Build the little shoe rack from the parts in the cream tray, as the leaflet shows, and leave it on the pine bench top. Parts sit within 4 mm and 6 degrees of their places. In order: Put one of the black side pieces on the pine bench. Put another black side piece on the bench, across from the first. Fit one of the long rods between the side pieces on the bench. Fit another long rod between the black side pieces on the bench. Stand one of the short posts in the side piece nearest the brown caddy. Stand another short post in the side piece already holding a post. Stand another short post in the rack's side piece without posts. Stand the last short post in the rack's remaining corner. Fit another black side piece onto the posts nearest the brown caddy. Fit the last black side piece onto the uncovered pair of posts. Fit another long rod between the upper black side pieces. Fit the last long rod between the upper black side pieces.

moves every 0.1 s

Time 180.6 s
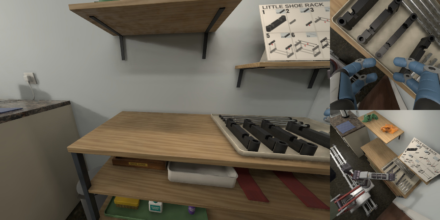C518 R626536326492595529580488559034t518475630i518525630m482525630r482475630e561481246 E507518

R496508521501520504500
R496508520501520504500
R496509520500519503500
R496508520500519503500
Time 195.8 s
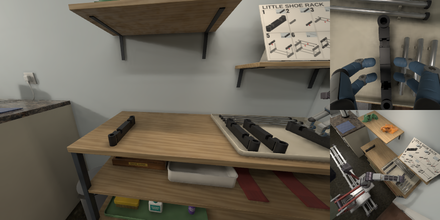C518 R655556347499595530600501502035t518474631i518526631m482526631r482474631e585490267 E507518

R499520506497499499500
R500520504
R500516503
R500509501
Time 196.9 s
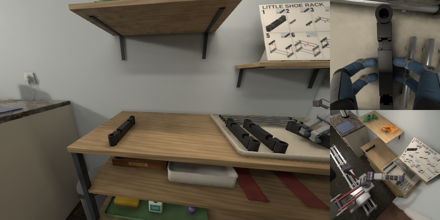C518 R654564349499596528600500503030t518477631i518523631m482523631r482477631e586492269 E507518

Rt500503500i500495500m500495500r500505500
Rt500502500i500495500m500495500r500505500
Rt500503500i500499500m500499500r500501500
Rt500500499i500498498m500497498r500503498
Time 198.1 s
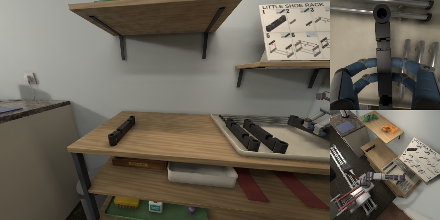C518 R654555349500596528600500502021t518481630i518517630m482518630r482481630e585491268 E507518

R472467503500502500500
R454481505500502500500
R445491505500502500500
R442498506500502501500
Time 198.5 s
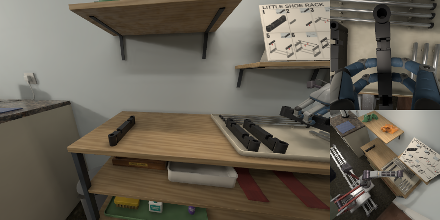C518 R639545350501596528600499499021t518481630i518517630m482518630r482481630e575487264 E507518

R441499506
R440499506500501501500
R440499506500501500500
R440500506500502500500
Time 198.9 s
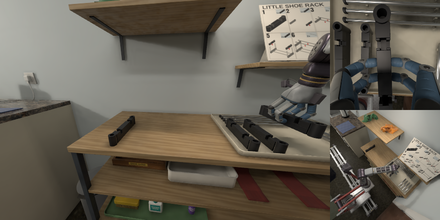C518 R618545352501596528600500498021t518481630i518517630m482518630r482481630e563483257 E507518

R441500506
R441499505500502501500
R441499506
R440499506500502500500
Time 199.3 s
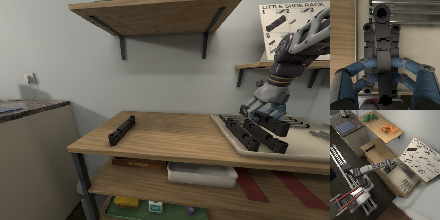C518 R591545354502596528600500495021t518481630i518517630m482518630r482481630e556481250 E507518

R440500506
R440499505500501500500
R441500506500501501500
R444506505500502501500
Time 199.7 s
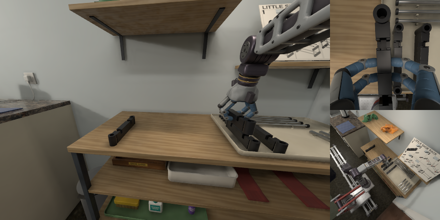C518 R568545356503596528600499492021t518481630i518517630m482518630r482481630e552481246 E507518

R451516505
R462525503500501501500
R476531502501501501500
R487531501
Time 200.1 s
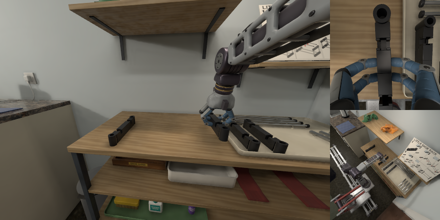C518 R552554357503596528600500490021t518481630i518517630m482518630r482481630e550481247 E507518

R494528501500501500500
R496520500
R498510500
hold
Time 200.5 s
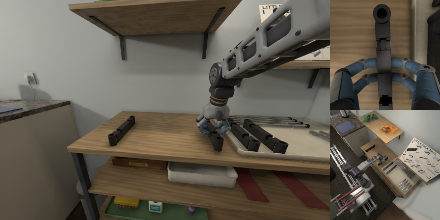C518 R550563357503596528599500489021t518481630i518517630m482518630r482481630e550481249 E507518

hold
hold
R501500500
R500502501
R500504501500501501500
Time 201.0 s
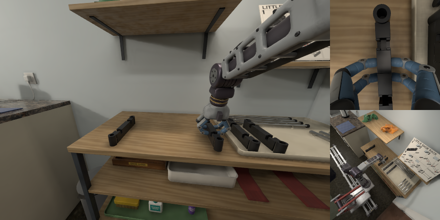C518 R550563357503596528599500489021t518481630i518517630m482518630r482481630e550481249 E507518

R500505501
R501504500
R500504501
R500504501
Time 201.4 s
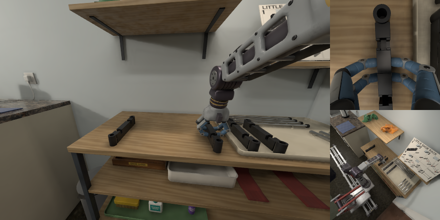C518 R550565358503596528599501488021t518481630i518517630m482518630r482481630e550481250 E507518

R499504501
R500504500
R500504500
R500505500
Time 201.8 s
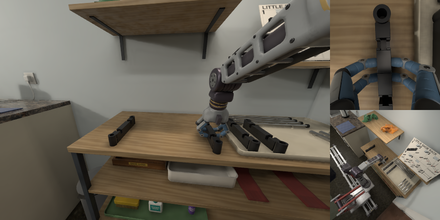C518 R550566358503596528599501489021t518481630i518517630m482518630r482481630e550481251 E507518

R500500500
hold
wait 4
Rt500505497i500491496m500490495r500511495
R500501499t500501499i500497499m500497499r500504499
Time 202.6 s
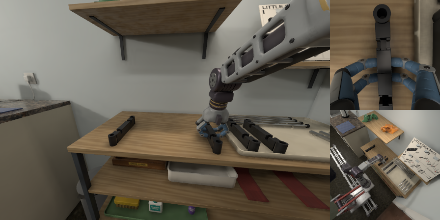C518 R550566358503596528599501489021t518480630i518517630m482518630r482481630e550481251 E507518

Rt500499500i500500501m500500501r500500501
Ri500501500m500501500r500499500
Rt500499500
Ri500501500m500501500r500499500
Rt500497500i500503500m500503500r500497500
R500499500t500496500i500504500m500504500r500496500
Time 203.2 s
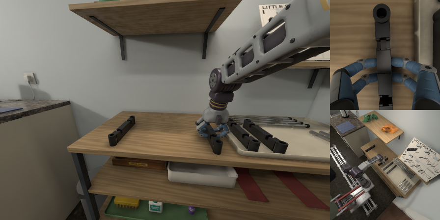C518 R550567358503596528599501489025t518478630i518519630m482520630r482479631e550481251 E507518

R500490500
R500479499t500499500i500503500
R501468499500499500500t500500501m500501500
R504464500500497499500m500501500
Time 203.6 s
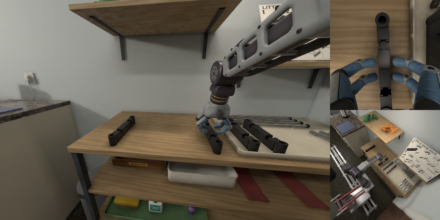C518 R550559357502596528599501489033t518475630i518524630m482524631r482476631e550481248 E507518

R513472506500491496500
R521486512501485493500
R526495516501482492500
R527496517502482492500
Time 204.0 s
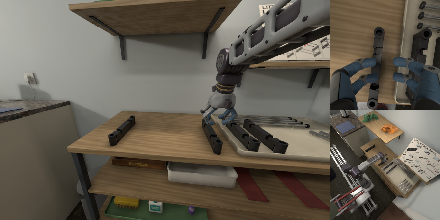C518 R557552361505596529600493506033t518475631i518524630m482524631r482476631e551481250 E507518

R527496517502482492500
R527497516502482492500
R527497516502482492500
R527496516502482492500
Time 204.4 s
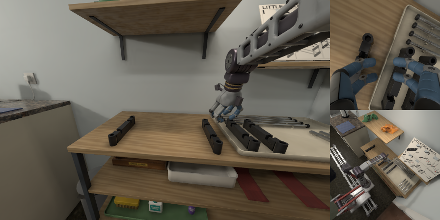C518 R568550368507594533594482531033t518475631i518524630m482524631r482476631e553482255 E507518

R526496516502482491500
R527497515502483491500
R527497514502483492500
R528499513501482492500
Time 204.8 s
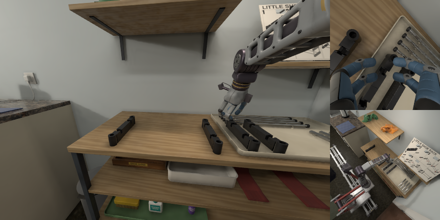C518 R579549374509592538581471551033t518475631i518524630m482524631r482476631e555483260 E507518

R528499510501482492500
R529501507502482492500
R530502505502482492500
R531503503502482492500
